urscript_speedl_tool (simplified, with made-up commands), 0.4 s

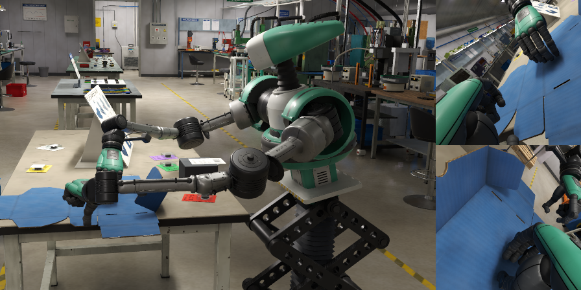R -298 478 1517, -13 99 -4, 22 -1 -97, 20, tips 15 32 123, 20 65 124, 4 69 125, -12 71 122, -28 73 109. L -337 461 1308, -36 86 37, 40 50 -77, 29, tips 16 -16 107, 16 -77 107, 6 -44 74, -10 -40 66, -22 -39 60. Base. Camera 494, 1 20 98, 100 -3 0

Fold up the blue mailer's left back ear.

right: speedl(in_tool([0.000, 0.000, 0.000, 0.00, 0.00, 0.00]), a=5)
right: rq_move(178)
right: set_thumb([0.000, 0.000, 0.000])
right: set_index([0.000, 0.000, 0.000])
right: set_middle([0.000, 0.000, 0.000])
right: set_ring([0.000, 0.000, 0.000])
right: set_little([0.000, 0.000, 0.000])
left: speedl(in_tool([0.019, 0.014, 0.073, 0.06, 0.01, -0.01]), a=5)
left: rq_move(180)
left: set_thumb([0.000, 0.000, 0.000])
left: set_index([0.000, 0.000, 0.000])
left: set_middle([0.000, 0.000, 0.000])
left: set_ring([0.000, 0.000, 0.000])
left: set_little([0.000, 0.000, 0.000])
set_base([0.000, 0.000, 0.000])
